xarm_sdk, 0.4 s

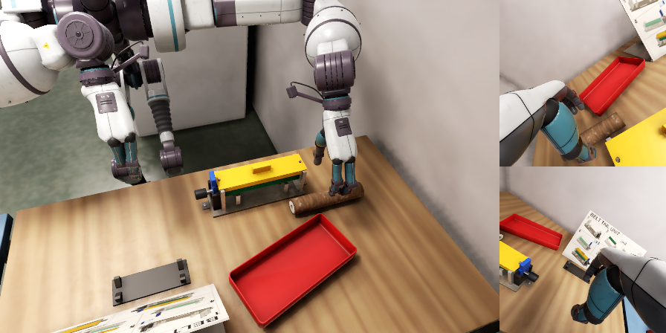R 665 58 203, 1 0 -100, 100 6 1, 38, tips 22 18 153, 21 98 155, 8 55 92. L 747 512 122, 0 -1 -100, -100 -4 0, 82, tips 21 -6 153, 30 -109 154, 6 -109 154. Base. Camera 1180 175 717, -63 19 -75, 25 97 3
right.set_servo_cartesian([664.6, 58.0, 202.7, 179.6, 0.0, 93.3])
right.set_gripper_position(275)
right.move_thumb(21.7, 17.6, 152.9)
right.move_index(21.2, 98.2, 154.7)
right.move_middle(8.1, 54.7, 92.3)
left.set_servo_cartesian([747.2, 511.7, 121.7, -179.9, -0.3, -87.5])
left.set_gripper_position(585)
left.move_thumb(21.0, -6.4, 153.0)
left.move_index(29.7, -108.9, 154.4)
left.move_middle(6.1, -108.6, 154.3)
base.move(0.0, 0.0, 0.0)

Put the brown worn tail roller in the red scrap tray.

right.set_servo_cartesian([664.6, 58.0, 202.5, 179.6, 0.0, 93.3])
right.set_gripper_position(274)
right.move_index(21.3, 97.7, 154.7)
right.move_middle(8.0, 54.8, 92.5)
left.set_servo_cartesian([754.6, 528.7, 71.8, -179.5, -0.1, -87.5])
left.move_thumb(21.2, -6.6, 152.9)
left.move_index(29.7, -109.4, 154.4)
left.move_middle(6.2, -108.0, 154.3)
base.move(0.0, 0.1, 0.0)
